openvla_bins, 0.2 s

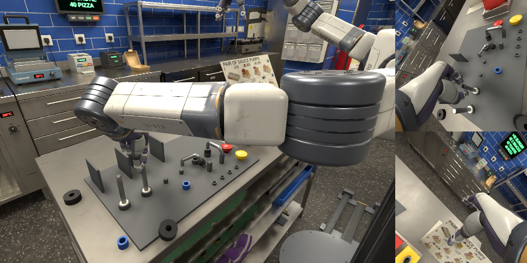R 136 -467 870, 0 89 45, -86 -23 46, 96, tips 15 -12 123, 21 106 124, 4 106 125, -13 107 122, -28 104 102. L -140 81 535, 1 89 45, 0 45 -89, 12, tips 15 -27 124, 15 -66 125, 6 -43 74, -10 -40 66, -22 -39 60. Base. Camera 421, 0 -89 -45

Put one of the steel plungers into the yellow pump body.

128 128 128 128 128 128 255 128 128 128 128 128 128 128 128 128 128 128 128 128 128 128 128 138 133 128 128 128 33 128 128 128 128 128 128 128 128 128 128 128 128 128 128 128 128 128 128
